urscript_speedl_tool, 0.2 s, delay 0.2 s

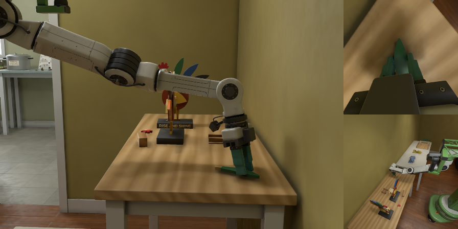R 208 353 1014, 19 97 -17, -64 0 -77, 30. Base. Camera 1175, 0 19 98, 100 0 0

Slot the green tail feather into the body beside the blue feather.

speedl(in_tool([0.008, -0.003, -0.027, 0.00, 0.00, 0.00]), a=5)
rq_move(255)
set_base([0.000, 0.000, 0.00])
